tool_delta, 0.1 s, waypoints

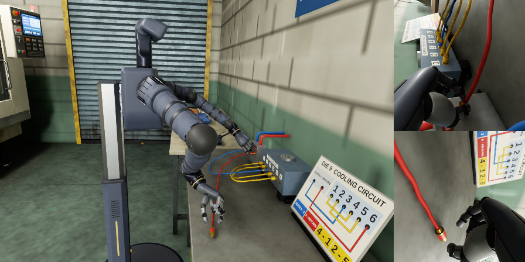R 79 560 775, -4 70 -72, 100 -1 -6, 19, tips 15 23 125, 15 71 125, 7 44 74, -10 40 66, -22 39 59. L 347 518 1406, 66 75 4, -7 1 100, 0, tips 20 -37 124, 23 -55 125, 6 -45 63, -10 -43 56, -22 -42 51. Base. Camera 1459, 1 27 96, 100 -3 0

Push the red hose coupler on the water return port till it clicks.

R502503500500502499499t500500500i500500500m500500499r500500500l500500500 L493502509499499500500t497483494i496517493m500501500r500501501l501501501 B500500500
